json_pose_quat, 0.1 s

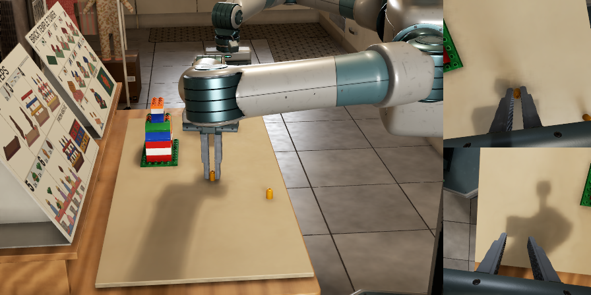R 534 -243 83, 0 0 -100, 98 19 0, 43. L 527 95 31, 0 0 -100, -100 -4 0, 14. Base. Camera 289 1445 711, 14 -90 -41, -99 -15 -2
{"right": {"position": [0.534, -0.243, 0.083], "rotation": [0.001, -0.638, -0.770, 0.001], "gripper": 0.043}, "left": {"position": [0.527, 0.095, 0.031], "rotation": [0.000, -0.720, 0.694, 0.002], "gripper": 0.014}, "base": [0.000, 0.000, 0.000]}

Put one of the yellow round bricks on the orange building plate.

{"left": {"position": [0.527, 0.095, 0.037], "gripper": 0.000}}
